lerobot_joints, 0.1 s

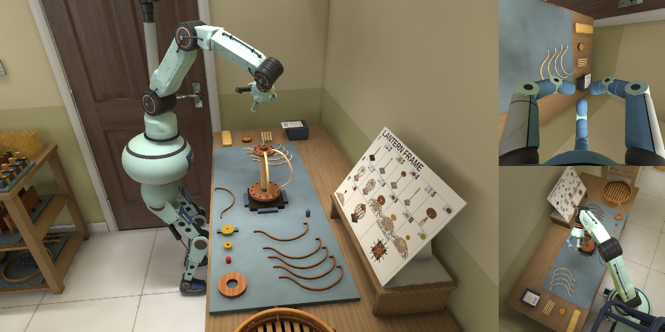R joints 39 30 77 35 105 -106, 418 -167 382, -10 74 -67, 48 62 62, 23, tips 0 -19 132, 17 10 133, -17 9 132. Torso joints 307. Base. Camera 311 -1444 851, 4 85 -52, 100 -7 -5
{"j1.pos": 39.0, "j2.pos": 30.2, "j3.pos": 77.5, "j4.pos": 35.0, "j5.pos": 105.4, "j6.pos": -105.7, "grip.pos": 16, "thumb_x.pos": 0.0, "thumb_y.pos": -19.3, "thumb_z.pos": 132.3, "index_x.pos": 16.8, "index_y.pos": 9.6, "index_z.pos": 132.6, "middle_x.pos": -17.1, "middle_y.pos": 9.3, "middle_z.pos": 132.3, "t1.pos": 307.1, "forward.pos": 0.0, "left.pos": 0.0, "turn_left.pos": 0.0}

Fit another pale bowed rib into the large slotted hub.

{"j1.pos": 39.1, "j2.pos": 30.4, "j3.pos": 77.2, "j4.pos": 35.0, "j5.pos": 105.6, "j6.pos": -105.7, "grip.pos": 16, "thumb_x.pos": 0.0, "thumb_y.pos": -19.2, "thumb_z.pos": 132.2, "index_x.pos": 16.6, "index_y.pos": 9.6, "index_z.pos": 132.7, "middle_x.pos": -17.0, "middle_y.pos": 9.3, "middle_z.pos": 132.3, "t1.pos": 307.1, "forward.pos": -0.3, "left.pos": 7.6, "turn_left.pos": 0.0}
